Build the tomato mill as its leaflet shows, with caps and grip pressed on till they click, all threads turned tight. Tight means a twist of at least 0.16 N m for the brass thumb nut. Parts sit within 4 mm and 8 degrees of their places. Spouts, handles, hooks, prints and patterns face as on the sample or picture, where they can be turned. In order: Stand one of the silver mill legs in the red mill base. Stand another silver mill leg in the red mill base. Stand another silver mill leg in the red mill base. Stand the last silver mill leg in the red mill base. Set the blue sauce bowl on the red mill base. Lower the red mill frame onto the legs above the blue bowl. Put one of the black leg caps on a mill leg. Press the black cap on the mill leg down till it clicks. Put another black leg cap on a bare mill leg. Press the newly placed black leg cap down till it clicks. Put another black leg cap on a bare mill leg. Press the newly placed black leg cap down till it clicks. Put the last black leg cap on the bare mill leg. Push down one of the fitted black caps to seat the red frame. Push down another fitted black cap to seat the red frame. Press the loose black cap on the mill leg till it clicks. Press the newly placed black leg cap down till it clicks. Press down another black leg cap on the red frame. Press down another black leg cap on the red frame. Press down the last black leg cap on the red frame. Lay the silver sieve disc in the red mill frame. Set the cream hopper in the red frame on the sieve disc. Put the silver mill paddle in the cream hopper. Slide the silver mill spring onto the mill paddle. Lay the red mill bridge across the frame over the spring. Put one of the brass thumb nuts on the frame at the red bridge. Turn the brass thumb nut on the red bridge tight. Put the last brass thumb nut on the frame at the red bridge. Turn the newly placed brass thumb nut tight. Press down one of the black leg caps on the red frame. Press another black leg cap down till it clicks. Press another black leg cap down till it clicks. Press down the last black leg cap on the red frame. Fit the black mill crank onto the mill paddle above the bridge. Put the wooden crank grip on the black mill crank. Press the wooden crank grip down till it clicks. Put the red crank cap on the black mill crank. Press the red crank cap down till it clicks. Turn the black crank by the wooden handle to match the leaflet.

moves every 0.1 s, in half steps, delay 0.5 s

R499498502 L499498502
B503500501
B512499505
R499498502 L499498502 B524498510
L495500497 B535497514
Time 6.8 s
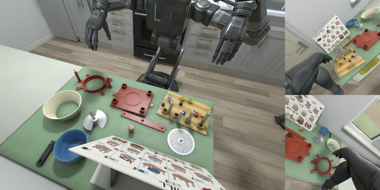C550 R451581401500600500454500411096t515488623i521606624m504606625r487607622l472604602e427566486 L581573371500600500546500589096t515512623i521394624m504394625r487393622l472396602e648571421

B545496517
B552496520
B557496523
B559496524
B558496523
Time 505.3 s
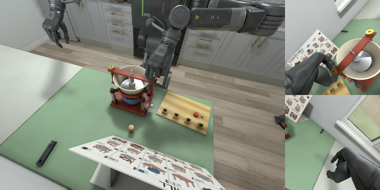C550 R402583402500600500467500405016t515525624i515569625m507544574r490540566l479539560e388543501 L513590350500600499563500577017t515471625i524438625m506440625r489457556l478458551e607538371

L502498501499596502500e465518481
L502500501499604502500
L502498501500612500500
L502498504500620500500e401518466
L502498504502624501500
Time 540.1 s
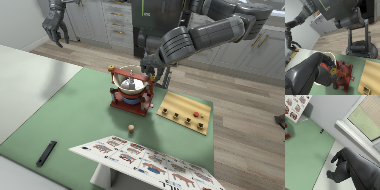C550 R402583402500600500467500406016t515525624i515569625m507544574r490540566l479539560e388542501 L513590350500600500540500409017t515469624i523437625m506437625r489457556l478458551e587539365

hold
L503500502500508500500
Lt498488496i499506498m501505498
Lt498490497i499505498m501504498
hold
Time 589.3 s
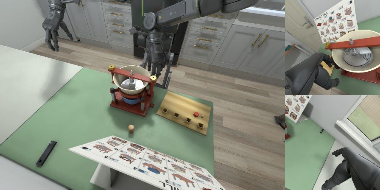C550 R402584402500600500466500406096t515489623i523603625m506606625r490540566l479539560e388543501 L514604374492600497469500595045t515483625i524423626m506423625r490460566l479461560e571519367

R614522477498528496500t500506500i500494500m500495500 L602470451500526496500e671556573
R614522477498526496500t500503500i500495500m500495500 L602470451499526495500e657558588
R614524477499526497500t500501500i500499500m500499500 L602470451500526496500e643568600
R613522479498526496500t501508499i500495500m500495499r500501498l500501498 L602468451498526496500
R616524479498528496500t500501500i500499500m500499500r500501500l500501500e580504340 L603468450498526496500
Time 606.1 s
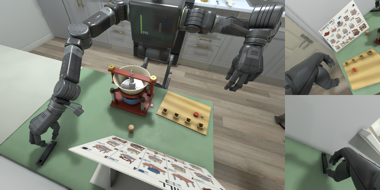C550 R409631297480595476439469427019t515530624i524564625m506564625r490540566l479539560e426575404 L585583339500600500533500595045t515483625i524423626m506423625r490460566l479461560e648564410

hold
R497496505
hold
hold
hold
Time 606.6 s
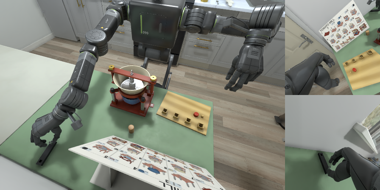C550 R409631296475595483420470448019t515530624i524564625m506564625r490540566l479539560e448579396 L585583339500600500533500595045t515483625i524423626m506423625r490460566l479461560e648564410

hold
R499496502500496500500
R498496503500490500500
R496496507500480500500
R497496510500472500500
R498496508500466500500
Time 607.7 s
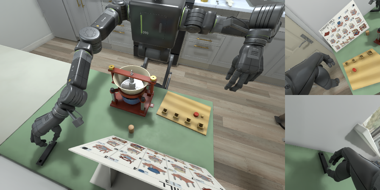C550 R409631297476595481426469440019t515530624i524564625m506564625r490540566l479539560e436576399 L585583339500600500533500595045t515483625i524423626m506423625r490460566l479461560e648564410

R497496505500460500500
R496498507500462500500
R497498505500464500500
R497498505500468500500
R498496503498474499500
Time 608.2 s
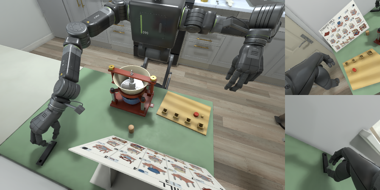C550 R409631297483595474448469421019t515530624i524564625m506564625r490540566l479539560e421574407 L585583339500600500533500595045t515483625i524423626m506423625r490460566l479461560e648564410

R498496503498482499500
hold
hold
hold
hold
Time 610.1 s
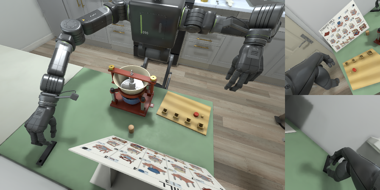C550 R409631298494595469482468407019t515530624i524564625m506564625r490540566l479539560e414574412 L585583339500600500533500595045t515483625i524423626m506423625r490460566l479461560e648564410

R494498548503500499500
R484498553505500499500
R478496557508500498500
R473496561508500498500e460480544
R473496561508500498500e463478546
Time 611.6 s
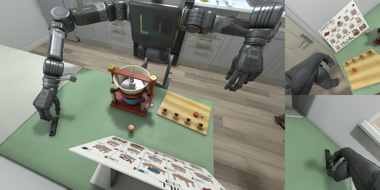C550 R398635329496598481481480404019t515530624i524564625m506564625r490540566l479539560e394568435 L585583339500600500533500595045t515483625i524423626m506423625r490460566l479461560e648564410

R494498517503500499500
hold
hold
hold
hold
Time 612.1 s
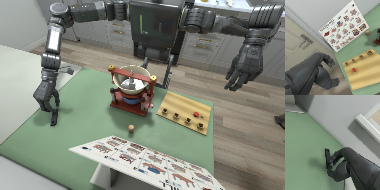C550 R393634340497599486481485403019t515530624i524564625m506564625r490540566l479539560e390567445 L585583339500600500533500595045t515483625i524423626m506423625r490460566l479461560e648564410

R500492496
R500484493
R500470493
R501458498e500478500
R502456501
R501466503
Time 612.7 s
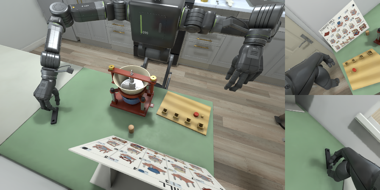C550 R393634342497599487481486403019t515530624i524564625m506564625r490540566l479539560e389566446 L585583339500600500533500595045t515483625i524423626m506423625r490460566l479461560e648564410

R499482502
hold
L499498502
hold
hold
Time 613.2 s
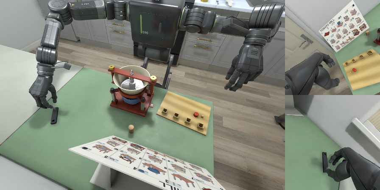C550 R393627340497599487481486403019t515530624i524564625m506564625r490540566l479539560e389563446 L585583339500600500533500595045t515483625i524423626m506423625r490460566l479461560e648564410

Rt500498501i500503501
Rt499490502i499513502m500493494
Rt500477502i497524502m499481477
Rt500465499i496534499m500481462
Rt501470498i494527497m500489461
Rt500479497i494518496m501497472
hold
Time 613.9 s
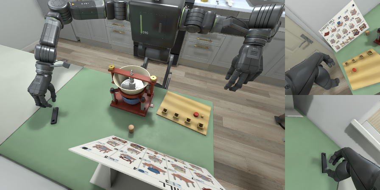C550 R393626340497599487481486403020t515529624i524564626m506564625r490540566l479539560e389562446 L585583339500600500533500595045t515483625i524423626m506423625r490460566l479461560e648564410

Rt500496499m500499494
hold
Rm500500499
R501498503500502500500t500505501i500495501
R500498500500508500500t500511501i500490501
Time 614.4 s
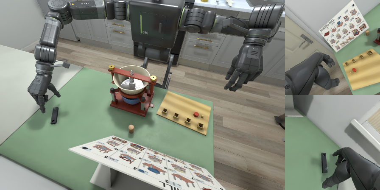C550 R393626340497599487481486403066t515492624i517602625m506544580r490540566l479539560e389562446 L585583339500600500533500595045t515483625i524423626m506423625r490460566l479461560e648564410

R502500497500516500500t500511501i500488501
R503502490503524499500t500511500i500486495
R504504489504530498500t500510495i500487488
R503504488504536498500t500512487i501487483
R503504488504538500500t501512483i501490487
R503504488505540499500t501509486i501490493
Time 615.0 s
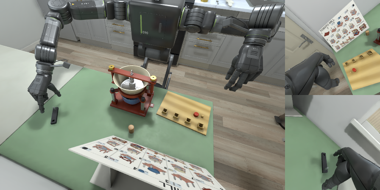C550 R393626340497599487479486403064t515493624i515600625m506543575r490540566l479539560e389562446 L585583339500600500533500595045t515483625i524423626m506423625r490460566l479461560e648564410

R503504488504538498500t500507493i500496499e522494460
R503506488504538498500t500504498i500496500
R503504488504538498500t500505499
R503506488504540498500t500502499i500498499m500500499
R503506488502538497500t500506499i501494498m500500497r500500498l500500498
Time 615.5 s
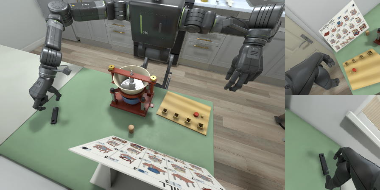C550 R393627337495599491455490411034t516512614i516578609m506543575r490540566l479539560e392563440 L585583339500600500533500595045t515483625i524423626m506423625r490460566l479461560e648564410

R503506488502538497500t501502500i500499500m501500500r499500500l500499500
R503508488503538495500t501502500i501496499m500500499r500500499l500500499
R503508488503540495500t501499500i500503501m500500502r500500501l500500501
R503510488502538497500t500499500
R502510489502536497500i499503501m500500501
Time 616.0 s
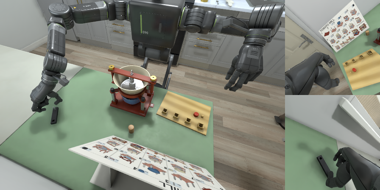C550 R394629334496600496429494430022t516520606i517572608m506543574r490540566l479539560e398563430 L585583339500600500533500595045t515483625i524423626m506423625r490460566l479461560e648564410

R501516491502528497500
R499518495501518498500
R498516499500510500500e516504484
hold
R499500502
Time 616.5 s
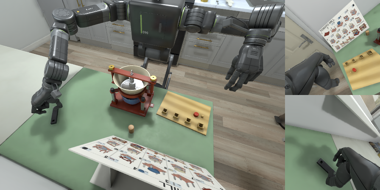C550 R395631331498600499410498456019t517522606i517570607m506543574r490540566l479539559e406566419 L585583339500600500533500595045t515483625i524423626m506423625r490460566l479461560e648564410

hold
hold
hold
R499506502
R500514500500498500500
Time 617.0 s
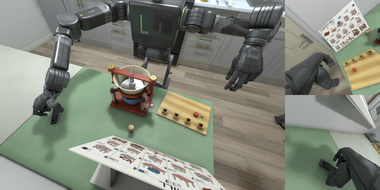C550 R395635329500600500404500470020t517522606i517571608m506543574r490540566l479539560e411568414 L585583339500600500533500595045t515483625i524423626m506423625r490460566l479461560e648564410

R500524500
R500528500
R499526502
R499522502
hold
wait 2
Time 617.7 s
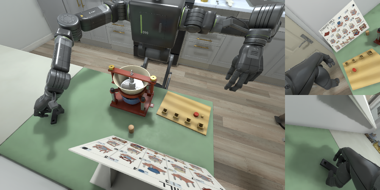C550 R395638329500600500405500469020t517522606i517571608m506543574r490540566l479539560e412569414 L585583339500600500533500595045t515483625i524423626m506423625r490460566l479461560e648564410

Rt500505500i500495500
hold
hold
Ri500495500
Rt500501500
Rt501502500i501495500
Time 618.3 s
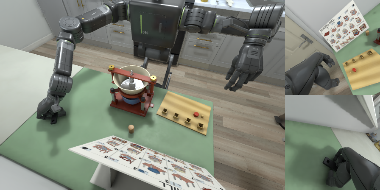C550 R395642329500600500405499469020t517522606i517571607m506543574r490540566l479539560e413572413 L585583339500600500533500595045t515483625i524423626m506423625r490460566l479461560e648564410

Rt501503500i501495500
Rt500504500
Rt500502499i500498499
Rt500507497i501493496m500500497r500500497l500500498
Rt501512494i502489493
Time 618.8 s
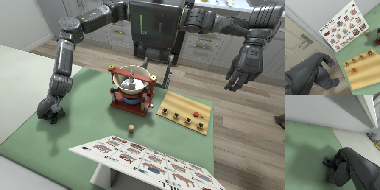C550 R395642329500600500405500469011t517527606i518564607m506543574r490540566l479539560e413572413 L585583339500600500533500595045t515483625i524423626m506423625r490460566l479461560e648564410

Rt501513494i502488493m500500497r500500497l501500497
Rt501514494i502486493m500500497r500500497l501501497
Ri503485493m500500497r500500497
Rm500500497r500500497l500500498
R498500503m500500497r500500497l500500498
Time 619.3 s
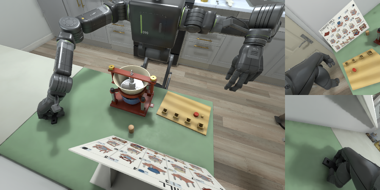C550 R395642329500600500405500469008t517529606i518562608m506543574r490540566l479539559e413572413 L585583339500600500533500595045t515483625i524423626m506423625r490460566l479461560e648564410

hold
R499498502t501514493m500500497r500501497l500501498
R499488502
R499476502m500500497l500501498
R499466502
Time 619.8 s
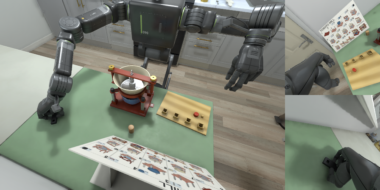C550 R395642329499600500405500469008t518530607i519562608m506543569r490540561l479540555e413572413 L585583339500600500533500595045t515483625i524423626m506423625r490460566l479461560e648564410

R499466502m500501498r500501499
R498478503501500498500
R499488502
Rm500501500r499502499l500501499
hold
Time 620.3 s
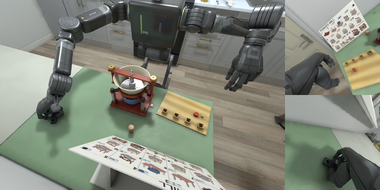C550 R395640329499600500405500469008t518530607i519562609m506543565r490541557l478541552e412571413 L585583339500600500533500595045t515483625i524423626m506423625r490460566l479461560e648564410

hold
R508486507500496500500
R520472514500492500500
R538450523498486499500
R551434531500480500500e469454533
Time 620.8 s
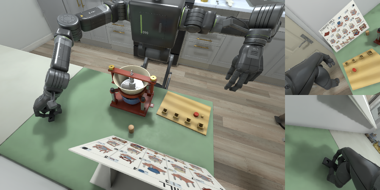C550 R395636329500600501405500469008t518530607i519562609m506545563r490542556l478542551e412569414 L585583339500600500533500595045t515483625i524423626m506423625r490460566l479461560e648564410

R562418537500476500500e469444535
R567412540500474500500e473448533
R570410540500472500500e477450535
R570410540500472500500
R570410540500472500500
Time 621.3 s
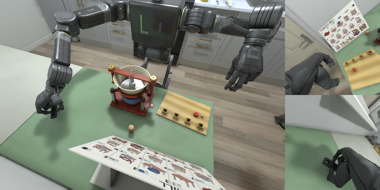C550 R400630331500600500407500463008t518530607i519562609m506545563r490543556l478542551e409566416 L585583339500600500533500595045t515483625i524423626m506423625r490460566l479461560e648564410

R571410541501472498500
R571410541503472499500
R571410541502472501500e502452515
R574416540500472500500e504454512
R579422540500472500500e508458510
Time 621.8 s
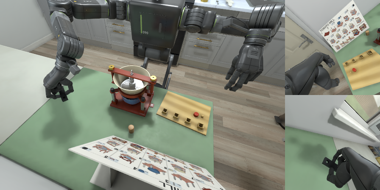C550 R417609340499600499417499444008t518530607i519562609m506545563r490543556l478542551e402553425 L585583339500600500533500595045t515483625i524423626m506423625r490460566l479461560e648564410

R588448539501472498500e513470498
R602468536500472500500
R611486532500472500500
R615494527500472500500
R617498523501474498500e544482459
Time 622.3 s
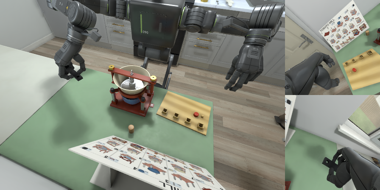C550 R435588349499600499433499426008t518530607i519562609m506545563r490543556l478542551e401543430 L585583339500600500533500595045t515483625i524423626m506423625r490460566l479461560e648563410

R617500523501474498500
R610500522500474500500
R600506520500476500500
R569514513500482500500
R535520507
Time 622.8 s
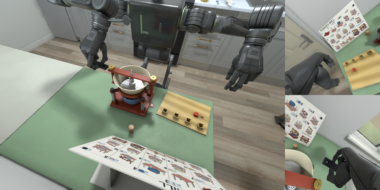C550 R460583357498600499452499412008t518530607i519562609m506545563r490543556l478542551e406537426 L585583339500600500533500595045t515483625i524423626m506423625r490460566l479461560e648564410

R511518504
hold
hold
Rt502513494i501485491
hold
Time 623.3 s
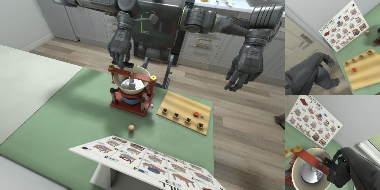C550 R483585361498600499468499405008t518530607i519562609m506545563r490543556l478542551e417535416 L585583339500600500533500595045t515483625i524423626m506423625r490460566l479461560e648563410

R499500502498498499500
R497508501496496500500
R497516501
R496518502497498501500
R499516502e501502498
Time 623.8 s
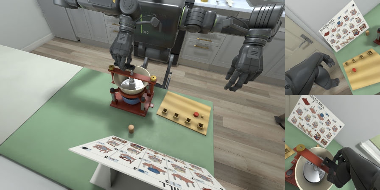C550 R484587361499600499469499405009t519530607i518562608m506545563r490543556l478542551e418536415 L585583339500600500533500595045t515483625i524423626m506423625r490460566l479461560e648563410

R498516503
R499512502
hold
hold
hold
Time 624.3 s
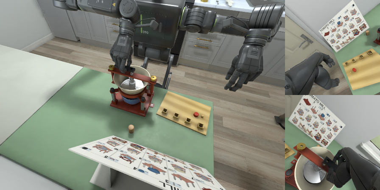C550 R483590360499600497471497404009t519530607i518562608m506545563r490543556l478542551e417538415 L585583339500600500533500595045t515483625i524423626m506423625r490460566l479461560e648563410

R499488502
R499478502
R498472503t499514493
R500474504
R498482503
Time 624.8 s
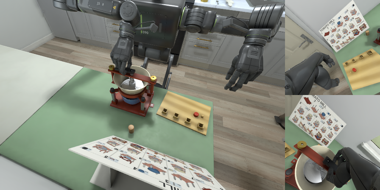C550 R483592360499600497471497404009t519530607i518562608m506545563r490543556l478542551e417538415 L585583339500600500533500595045t515483625i524423626m506423625r490460566l479461560e648564410

R499490502
hold
hold
hold
R499500502502496501500
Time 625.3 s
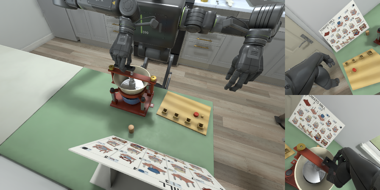C550 R483588361499600497471497404009t519530607i518562608m506545563r490543556l478542551e417537416 L585583339500600500533500595045t515483625i524423626m506423625r490460566l479461560e648564410

R499502502506492501500
R499506502510490503500
R499508502510488503500
R499510502508490502500
R499514502
R499514502
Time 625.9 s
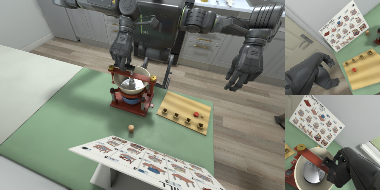C550 R483588360498600498472497404009t518530607i518562608m506545563r490543556l478542551e417536416 L585583339500600500533500595045t515483625i524423626m506423625r490460566l479461560e648564410

R499516502
hold
hold
hold
R498502503
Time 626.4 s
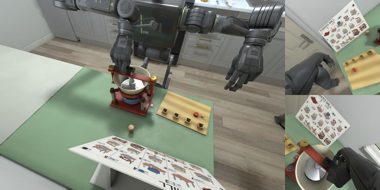C550 R483591360496600504479503402009t518530607i518562608m506545563r490543556l478542551e417538415 L585583339500600500533500595045t515483625i524423626m506423625r490460566l479461560e648564410

R498508503
hold
hold
hold
R500498504500504500500
R500498504500510500500
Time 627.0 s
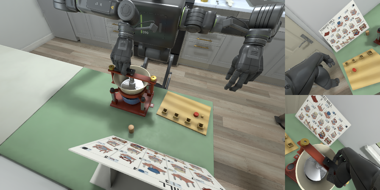C550 R483592360496600504479503402009t518530607i518562608m506545563r490543556l478542551e417539415 L585583339500600500533500595045t515483625i524423626m506423625r490460566l479461560e648564410

R500498504500514500500
R500498504500512500500e511490493
R500498504500508500500
hold
hold
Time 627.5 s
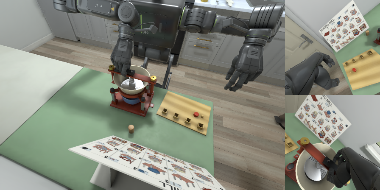C550 R483594361496600504477503403009t518530607i518562608m506545563r490543556l478542551e417540414 L585583339500600500533500595045t515483625i524423626m506423625r490460566l479461560e648564410

hold
Rt499507496i501492496
Rt499500500i500499500
Rt500499500i500501500
Rt500498500i500502500
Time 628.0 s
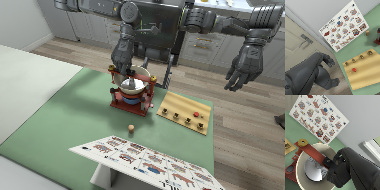C550 R484594361497600505470503405009t518530607i518562608m506545563r490543556l478542551e419538413 L585583339500600500533500595045t515483625i524423626m506423625r490460566l479461560e648564410

Rt500497500i500502499
Rt500496500i500503499
Rt499492501i499508499m500499504r500498504l501498503
Rt499495500i499507500m500500506r500499504l500499503
Rt499497499m500500506r500498507l500499503
Ri500501500m500500506r500500504l501498506
